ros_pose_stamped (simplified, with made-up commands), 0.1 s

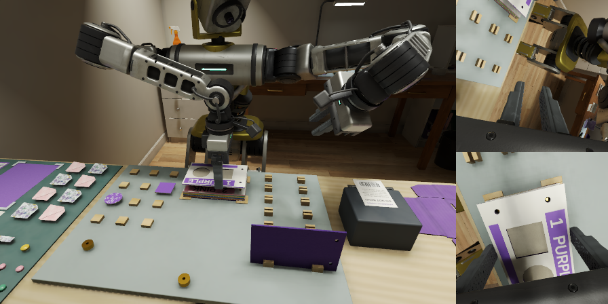R 340 62 62, 0 0 -100, 100 4 0, 99. L 337 283 207, -58 -39 -72, -71 -19 68, 22. Base. Camera 896 184 445, -85 -16 -49, -17 98 -2
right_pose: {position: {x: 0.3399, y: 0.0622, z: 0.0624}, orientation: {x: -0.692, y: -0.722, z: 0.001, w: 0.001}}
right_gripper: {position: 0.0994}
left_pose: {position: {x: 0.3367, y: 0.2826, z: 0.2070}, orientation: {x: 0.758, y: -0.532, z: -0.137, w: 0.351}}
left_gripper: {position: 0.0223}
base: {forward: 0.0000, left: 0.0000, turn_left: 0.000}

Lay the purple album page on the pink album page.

right_pose: {position: {x: 0.3399, y: 0.0622, z: 0.0579}, orientation: {x: -0.692, y: -0.722, z: 0.001, w: 0.001}}
right_gripper: {position: 0.0860}
left_pose: {position: {x: 0.3367, y: 0.2827, z: 0.2070}, orientation: {x: 0.758, y: -0.531, z: -0.138, w: 0.352}}
